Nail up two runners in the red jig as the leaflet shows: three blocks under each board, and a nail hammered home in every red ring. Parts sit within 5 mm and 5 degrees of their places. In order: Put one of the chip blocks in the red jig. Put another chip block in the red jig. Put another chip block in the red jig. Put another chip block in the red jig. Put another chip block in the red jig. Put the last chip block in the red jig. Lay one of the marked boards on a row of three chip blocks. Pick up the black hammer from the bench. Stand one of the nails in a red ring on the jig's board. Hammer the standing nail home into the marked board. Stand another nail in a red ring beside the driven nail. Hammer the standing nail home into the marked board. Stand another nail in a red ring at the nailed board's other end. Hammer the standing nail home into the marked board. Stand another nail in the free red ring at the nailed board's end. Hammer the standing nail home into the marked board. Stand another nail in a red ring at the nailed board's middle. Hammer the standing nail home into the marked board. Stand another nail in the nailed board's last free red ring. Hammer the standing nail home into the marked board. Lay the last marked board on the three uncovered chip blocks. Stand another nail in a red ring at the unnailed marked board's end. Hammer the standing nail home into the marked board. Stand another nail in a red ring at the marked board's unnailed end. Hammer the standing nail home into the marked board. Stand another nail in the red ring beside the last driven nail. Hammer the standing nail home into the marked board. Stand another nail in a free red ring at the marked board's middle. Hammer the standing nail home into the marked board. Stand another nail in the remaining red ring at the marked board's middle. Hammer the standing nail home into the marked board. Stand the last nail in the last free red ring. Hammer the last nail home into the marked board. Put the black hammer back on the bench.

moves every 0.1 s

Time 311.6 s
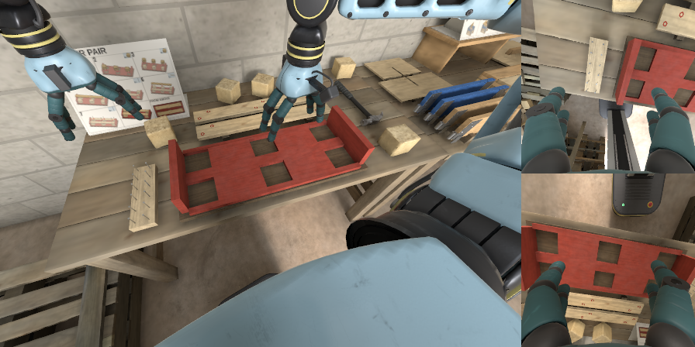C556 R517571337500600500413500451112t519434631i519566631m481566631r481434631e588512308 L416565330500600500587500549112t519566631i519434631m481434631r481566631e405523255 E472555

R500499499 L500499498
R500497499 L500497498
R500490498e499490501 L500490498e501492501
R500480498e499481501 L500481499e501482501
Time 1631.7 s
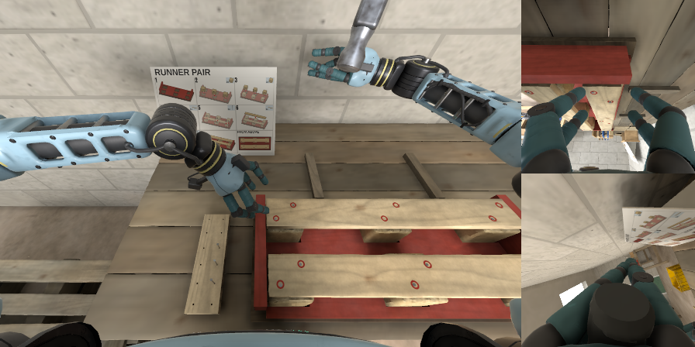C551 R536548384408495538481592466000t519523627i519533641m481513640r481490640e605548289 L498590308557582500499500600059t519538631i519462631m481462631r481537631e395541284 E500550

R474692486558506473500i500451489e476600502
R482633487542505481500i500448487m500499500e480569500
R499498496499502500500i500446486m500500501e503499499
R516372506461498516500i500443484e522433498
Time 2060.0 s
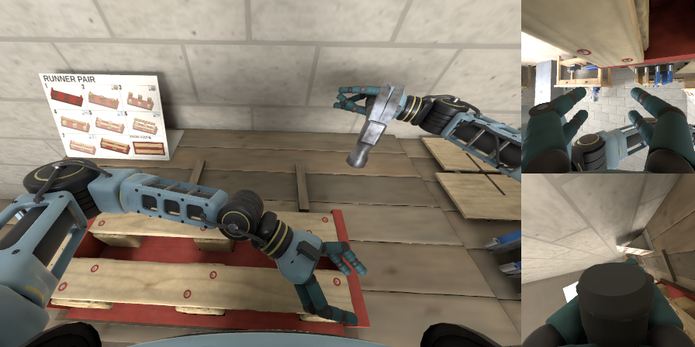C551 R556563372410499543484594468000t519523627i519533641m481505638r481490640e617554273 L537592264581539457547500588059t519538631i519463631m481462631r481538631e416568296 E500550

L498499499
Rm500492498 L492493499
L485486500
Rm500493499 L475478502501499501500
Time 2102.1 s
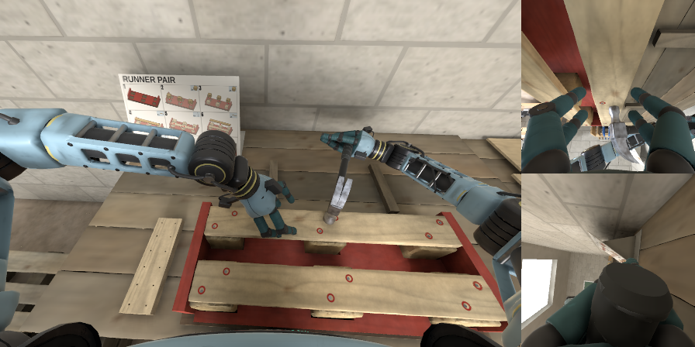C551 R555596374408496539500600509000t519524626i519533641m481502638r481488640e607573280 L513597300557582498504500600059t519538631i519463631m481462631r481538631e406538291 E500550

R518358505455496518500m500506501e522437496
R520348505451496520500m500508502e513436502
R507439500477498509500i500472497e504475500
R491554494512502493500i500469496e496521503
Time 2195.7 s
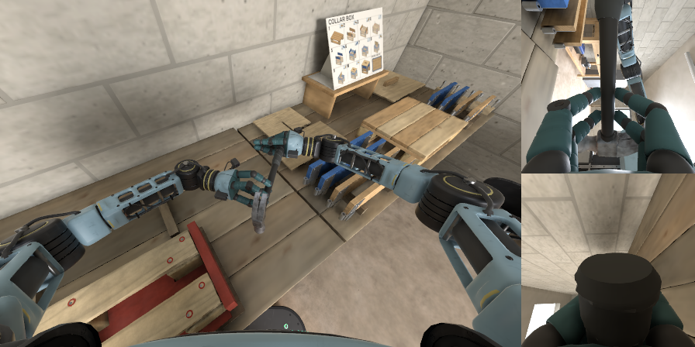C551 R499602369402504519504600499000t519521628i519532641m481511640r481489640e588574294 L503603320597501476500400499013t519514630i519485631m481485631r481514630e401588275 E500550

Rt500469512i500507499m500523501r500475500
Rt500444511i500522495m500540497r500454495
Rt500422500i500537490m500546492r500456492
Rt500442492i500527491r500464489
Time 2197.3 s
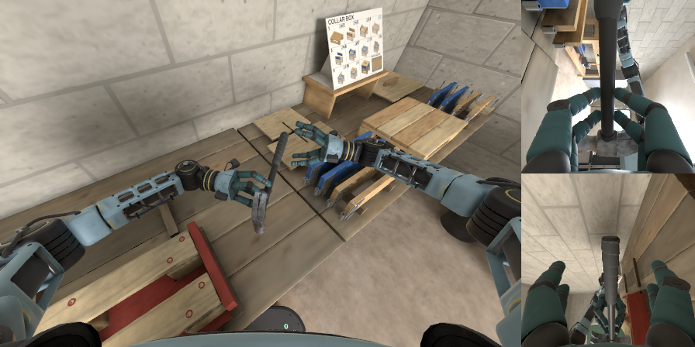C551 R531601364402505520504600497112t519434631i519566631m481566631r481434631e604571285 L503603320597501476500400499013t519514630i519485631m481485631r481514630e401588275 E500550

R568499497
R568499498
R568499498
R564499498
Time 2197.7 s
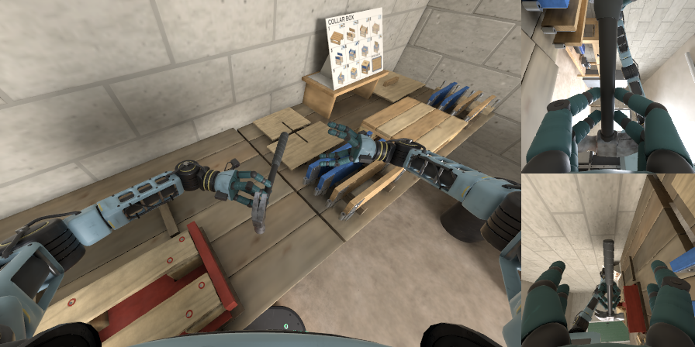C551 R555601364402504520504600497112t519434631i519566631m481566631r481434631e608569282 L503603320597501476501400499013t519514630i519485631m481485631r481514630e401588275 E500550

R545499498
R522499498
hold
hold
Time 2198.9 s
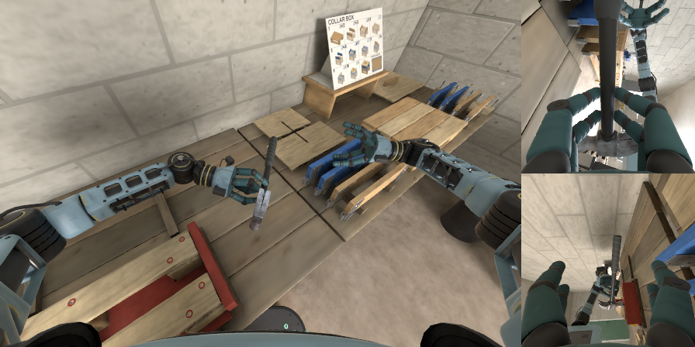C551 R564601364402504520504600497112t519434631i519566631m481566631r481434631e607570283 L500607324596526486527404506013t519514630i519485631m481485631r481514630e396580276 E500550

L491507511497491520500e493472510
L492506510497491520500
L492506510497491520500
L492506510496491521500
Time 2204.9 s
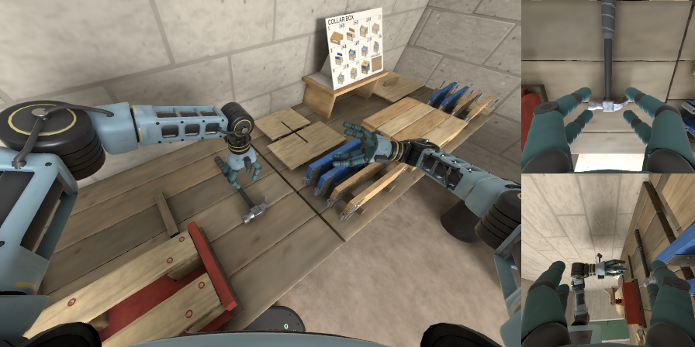C551 R564601364402504520504600497112t519434631i519566631m481566631r481434631e606570283 L485619346500600501582499557044t519531631i519470631m481470631r481530631e426545301 E500550

L499475499
L499490499
hold
hold
hold
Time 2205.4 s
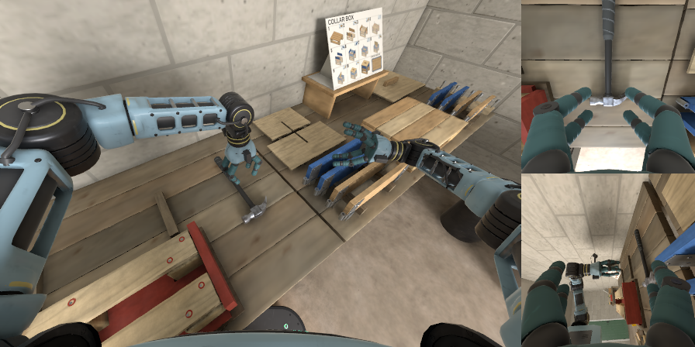C551 R564601364402504520504600497112t519434631i519566631m481566631r481434631e606570283 L485615346500600500582500557044t519531631i519470631m481470631r481530631e425542301 E500550

hold
hold
L499501499
hold
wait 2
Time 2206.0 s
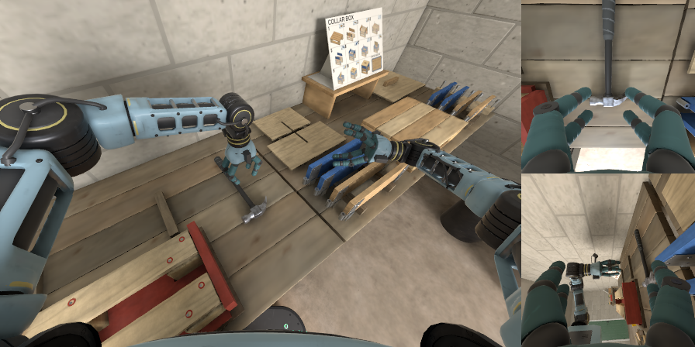C551 R564601364402504520504600497112t519434631i519566631m481566631r481434631e606570283 L485615346500600500582500557044t519531631i519470631m481470631r481530631e425542301 E500550

hold
hold
hold
hold
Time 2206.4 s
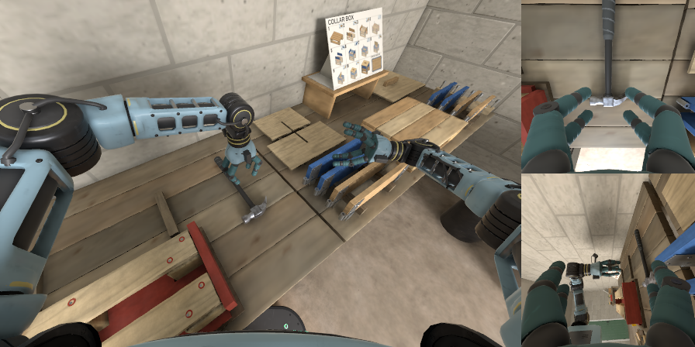C551 R564601364402504520504600497112t519434631i519566631m481566631r481434631e606570283 L485615346500600500582500557044t519531631i519470631m481470631r481530631e425542301 E500550

hold
hold
hold
hold
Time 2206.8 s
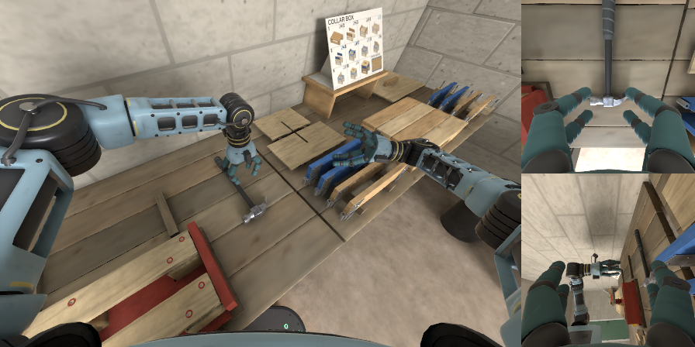C551 R564601364402504520504600497112t519434631i519566631m481566631r481434631e606570283 L485615346500600500582500557044t519531631i519470631m481470631r481530631e425542301 E500550

done
